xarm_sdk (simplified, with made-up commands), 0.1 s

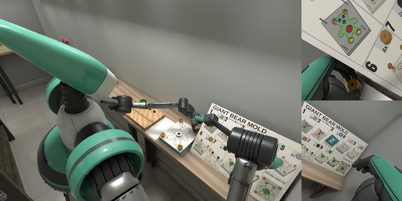R 338 -400 369, 0 0 -100, 100 0 0, 96, tips 15 -12 123, 21 106 124, 4 106 125, -13 107 122, -28 104 102. L 578 -48 67, -1 1 -100, -92 40 1, 20, tips 17 -30 124, 24 -65 125, 6 -66 125, -10 -40 63, -21 -39 57. Base. Camera -12 -479 810, 42 68 -60, 83 -55 -3
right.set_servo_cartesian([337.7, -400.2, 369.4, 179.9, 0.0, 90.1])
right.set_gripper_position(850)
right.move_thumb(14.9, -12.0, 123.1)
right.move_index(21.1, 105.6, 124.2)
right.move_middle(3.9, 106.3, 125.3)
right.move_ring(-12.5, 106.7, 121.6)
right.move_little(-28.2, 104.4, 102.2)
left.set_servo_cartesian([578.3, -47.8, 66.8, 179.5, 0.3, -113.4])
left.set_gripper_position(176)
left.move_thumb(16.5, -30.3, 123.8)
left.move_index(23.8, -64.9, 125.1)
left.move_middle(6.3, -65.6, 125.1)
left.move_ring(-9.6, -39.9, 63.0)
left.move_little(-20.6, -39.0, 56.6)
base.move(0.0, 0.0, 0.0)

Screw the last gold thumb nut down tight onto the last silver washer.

right.set_servo_cartesian([338.2, -400.4, 369.1, 180.0, 0.0, 90.1])
left.set_servo_cartesian([579.8, -46.9, 66.4, 179.8, 0.0, -141.2])
left.set_gripper_position(40)
left.move_thumb(15.3, -39.2, 121.3)
left.move_index(23.2, -59.8, 123.3)
left.move_middle(6.2, -59.4, 123.1)
left.move_ring(-9.7, -40.2, 60.7)
left.move_little(-20.2, -39.4, 55.0)
